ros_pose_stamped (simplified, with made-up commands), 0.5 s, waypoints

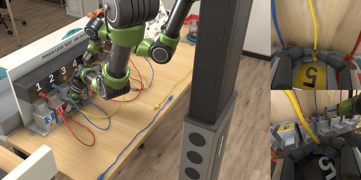R 581 -119 200, 28 35 -90, -1 93 36, 0, tips 0 -6 127, 12 16 134, -12 -3 123. L 559 38 27, 26 -15 -95, 7 99 -14, 4, tips 0 8 125, 12 -12 131, -12 -14 131. Base. Camera -336 838 971, 45 -68 -58, -85 -53 -2
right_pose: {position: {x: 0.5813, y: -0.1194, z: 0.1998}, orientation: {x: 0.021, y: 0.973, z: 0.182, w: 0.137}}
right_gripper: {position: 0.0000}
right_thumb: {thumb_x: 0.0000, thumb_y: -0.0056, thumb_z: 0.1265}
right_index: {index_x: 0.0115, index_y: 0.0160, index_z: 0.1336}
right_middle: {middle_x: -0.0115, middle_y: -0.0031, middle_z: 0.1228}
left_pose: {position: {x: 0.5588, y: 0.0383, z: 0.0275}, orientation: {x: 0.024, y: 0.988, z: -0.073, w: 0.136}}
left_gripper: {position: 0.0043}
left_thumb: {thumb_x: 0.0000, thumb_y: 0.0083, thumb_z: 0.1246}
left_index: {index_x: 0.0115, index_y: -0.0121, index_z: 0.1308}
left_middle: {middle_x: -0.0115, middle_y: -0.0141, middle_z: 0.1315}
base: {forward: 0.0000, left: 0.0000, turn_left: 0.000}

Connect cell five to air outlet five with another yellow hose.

right_pose: {position: {x: 0.6012, y: -0.1203, z: 0.1986}, orientation: {x: 0.023, y: 0.973, z: 0.186, w: 0.137}}
right_thumb: {thumb_x: 0.0000, thumb_y: 0.0149, thumb_z: 0.1075}
right_index: {index_x: 0.0115, index_y: -0.0130, index_z: 0.1146}
right_middle: {middle_x: -0.0115, middle_y: -0.0110, middle_z: 0.1189}
left_pose: {position: {x: 0.5863, y: 0.0363, z: 0.0255}, orientation: {x: 0.023, y: 0.987, z: -0.075, w: 0.138}}
left_gripper: {position: 0.0000}
left_thumb: {thumb_x: 0.0000, thumb_y: -0.0106, thumb_z: 0.1098}
left_index: {index_x: 0.0115, index_y: 0.0096, index_z: 0.1164}
left_middle: {middle_x: -0.0115, middle_y: 0.0086, middle_z: 0.1168}
base: {forward: -0.0016, left: 0.0000, turn_left: -0.001}
